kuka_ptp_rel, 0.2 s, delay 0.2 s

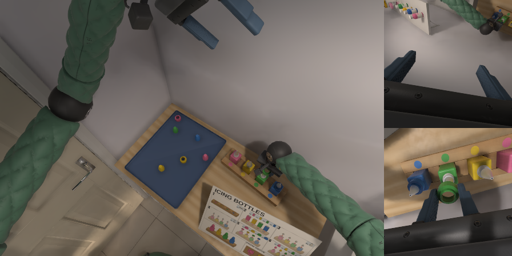R joints 95 65 -122 100 -94 63 -115, 724 -499 167, 0 0 -100, 48 88 0, 35. L joints 91 -5 -34 87 -95 97 -115, 659 -281 913, 0 -75 -67, 42 61 -68, 110. Torso joints 921. Base. Camera 335 -315 1169, 46 17 -87, 25 -97 -6

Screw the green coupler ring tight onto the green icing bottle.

R: PTP_REL {A1 -1.54, A2 -0.67, A3 -0.04, A4 -0.92, A5 -0.50, A6 -1.36, A7 0.12}
R: GRIP(24.1)
